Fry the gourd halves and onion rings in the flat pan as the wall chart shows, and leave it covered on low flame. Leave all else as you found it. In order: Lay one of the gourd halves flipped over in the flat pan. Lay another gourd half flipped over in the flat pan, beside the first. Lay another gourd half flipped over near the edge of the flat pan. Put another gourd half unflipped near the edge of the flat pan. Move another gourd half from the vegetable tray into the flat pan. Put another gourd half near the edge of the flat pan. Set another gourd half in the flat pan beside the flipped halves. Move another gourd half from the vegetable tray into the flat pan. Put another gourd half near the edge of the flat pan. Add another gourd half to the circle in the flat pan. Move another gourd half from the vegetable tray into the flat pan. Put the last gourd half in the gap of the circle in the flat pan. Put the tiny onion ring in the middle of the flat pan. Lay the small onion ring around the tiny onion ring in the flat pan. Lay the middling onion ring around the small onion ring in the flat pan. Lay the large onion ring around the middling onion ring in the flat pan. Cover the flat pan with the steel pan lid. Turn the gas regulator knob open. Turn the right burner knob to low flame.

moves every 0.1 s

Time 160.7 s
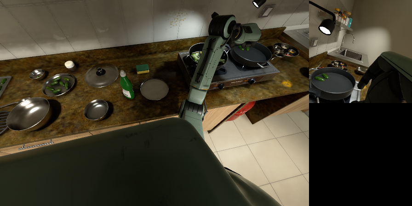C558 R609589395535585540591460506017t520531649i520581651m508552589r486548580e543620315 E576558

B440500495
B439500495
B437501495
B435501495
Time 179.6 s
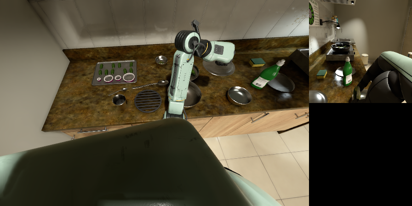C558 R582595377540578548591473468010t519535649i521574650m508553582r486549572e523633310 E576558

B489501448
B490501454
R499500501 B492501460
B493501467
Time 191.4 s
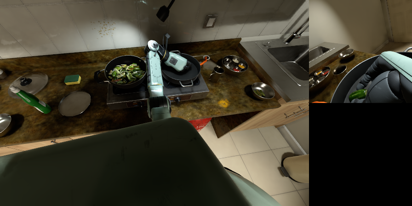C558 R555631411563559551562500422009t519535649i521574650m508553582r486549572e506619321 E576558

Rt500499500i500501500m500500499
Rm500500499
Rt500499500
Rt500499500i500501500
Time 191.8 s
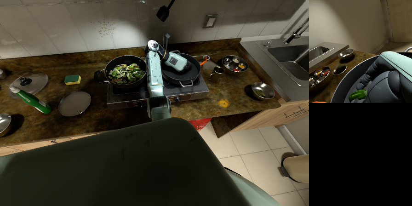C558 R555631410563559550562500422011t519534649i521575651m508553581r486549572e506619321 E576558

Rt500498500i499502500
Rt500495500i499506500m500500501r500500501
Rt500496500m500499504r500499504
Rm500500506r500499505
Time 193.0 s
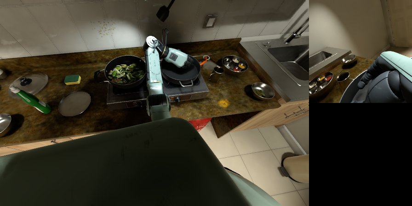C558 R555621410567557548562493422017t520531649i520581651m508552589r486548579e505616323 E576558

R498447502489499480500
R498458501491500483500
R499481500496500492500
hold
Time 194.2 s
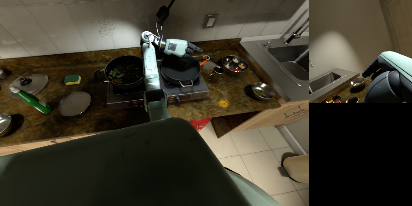C558 R555605411578547543559470425076t520492649i519622649m508552589r486548579e502612325 E576558

hold
hold
Rt500499500
hold
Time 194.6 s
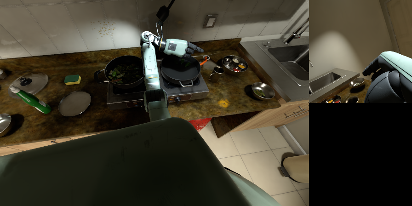C558 R555605411578547543559470425082t519487647i520625649m508552589r486548579e502612325 E576558

hold
R501500498t500504501
R509504490499498500500t500508501i499497501
R517509481499495500500t500511501i499493501
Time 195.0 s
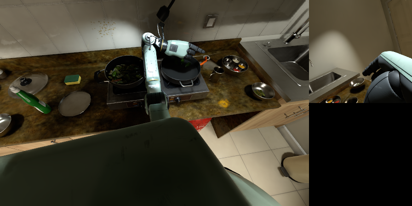C558 R558606408576547544561470427075t519493649i520623649m508552589r486548579e503615323 E576558

R519508476499494501500t500511500i499490501
R516500474500495503500t500510500i500490500
R513495473501495504500t500510500i500491500
R513494473500494504500t500509499i500490500
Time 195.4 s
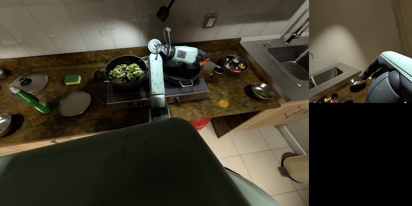C558 R564606397569551551569473433055t519506649i519609650m508552589r486548579e508629313 E576558

R511489471500494505500t500510494i500490498
R509482469501494506500t501512486i500489492
R508478468501493506500t502510483i501490486
R507479470501493506500i502491484
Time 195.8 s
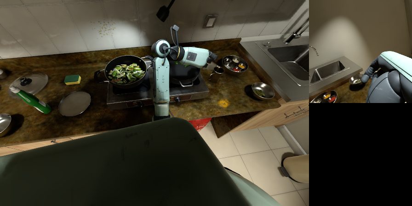C558 R568598384558556559578481441033t521521633i520594639m508552589r486548579e511636306 E576558

R507482474501495506500t501505493i502491489
R505489485500497504500t501507497i502491495
R501497495i501491498
Rt500507499
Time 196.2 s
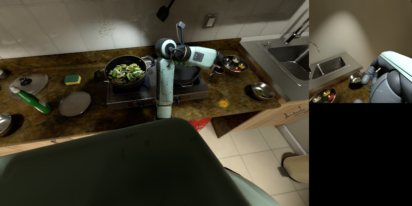C558 R569595378552559561582485444021t522528629i523582630m508552589r486548579e513637305 E576558

Rt499497500i500499499
Rt500499499i500497499m500500497r500501497
Rt501500500i500499500m500500501r500500501
Rt501504500r500500501
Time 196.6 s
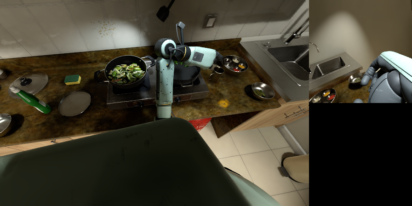C558 R569595378553559561582485444019t522528628i523580630m508552588r486549578e513637305 E576558

Rt500504501
Rt500501500i500499500m500501500
Ri500500501
Rt500500499i500499500
Rt500502500i500501500
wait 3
B498500500
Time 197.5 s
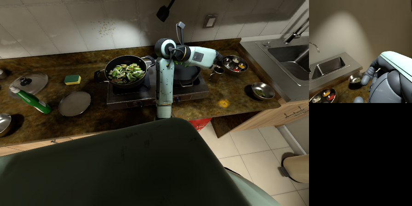C558 R569595378553559561581485444016t522532629i523581630m508553589r486548580e513637305 E576558

B495500500
B491500500
B488500499
B486500499
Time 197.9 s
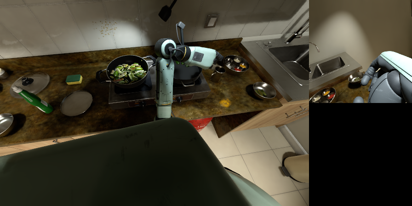C558 R569595378553559561581485444016t522532629i523581630m508553589r486548580e513637305 E576558

B484500499
B481500499
B478500498
B475500498
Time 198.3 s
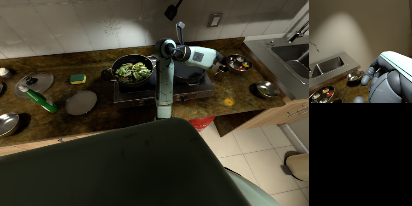C558 R569595378553559561581485444016t522532629i523581630m508553589r486548580e513637305 E576558

B472500498
B470500498
B468500497
B465500497
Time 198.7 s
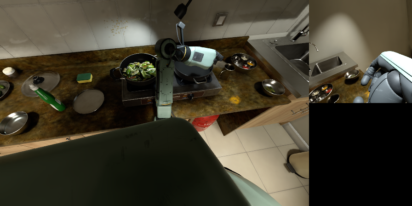C558 R569595378553559561581485444016t522532629i523581630m508553589r486548580e513637305 E576558

B463500497
B460500497
B458500497
B456500497
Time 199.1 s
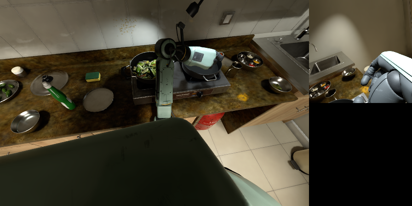C558 R569595378553559561581485444016t522532629i523581630m508553589r486548580e513637305 E576558

B454500497
B451500496
B449500496
B448500496
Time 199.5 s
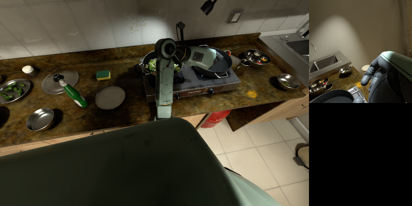C558 R569595378553559561581485444016t522532629i523581630m508553589r486548580e513637305 E576558

B446500496
B445500496
B443500496
B441500496
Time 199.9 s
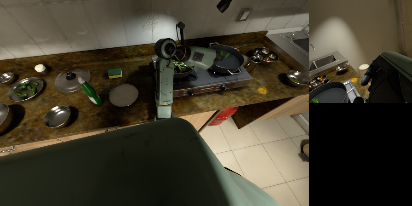C558 R569595378553559561581485444016t522532629i523581630m508553589r486548580e513637305 E576558

B439500496
B439500496
B438501495
B436501495
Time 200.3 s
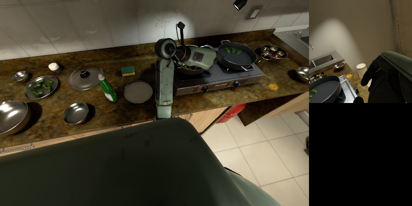C558 R569595378553559561581485444016t522532629i523581630m508553589r486548580e510637304 E576558

B435500497
B434500498
B434500495
B433501495
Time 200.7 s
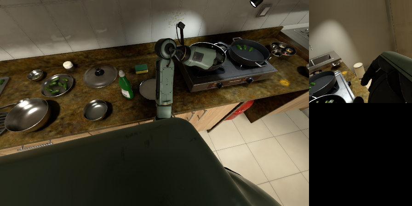C558 R569595378553559561581485444016t522532629i523581630m508553589r486548580e510637304 E576558

B433501495
B432500497
B432500497
B432500495
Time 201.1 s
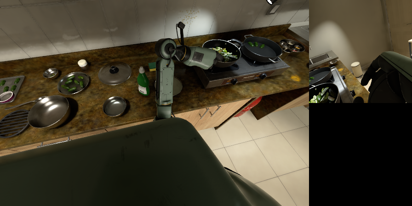C558 R569595378553559561581485444016t522532629i523581630m508553589r486548580e513637305 E576558

B432501495
R501500500 B432500495
B432500496
B432500496
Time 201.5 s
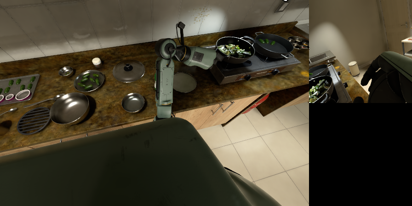C558 R569595378553559561581485444016t522532629i523581630m508553589r486548580e513637305 E576558

B433501495
B434501495
B434500496
B434500497
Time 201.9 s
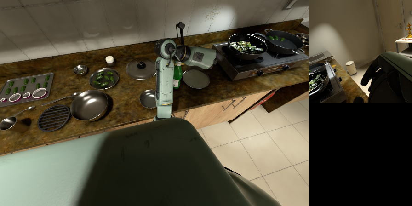C558 R569595378553559561581485444016t522532629i523581630m508553589r486548580e513637305 E576558

B435500496
B436500495
B438500496
B439501495
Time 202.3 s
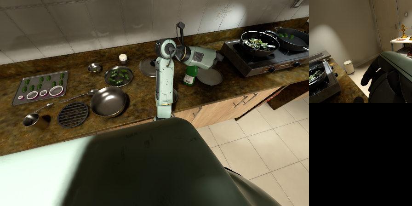C557 R569595378553559561581485444016t522532629i523581630m508553589r486548580e513637305 E576558

B441501495
B442500497
B443500499
B444500497
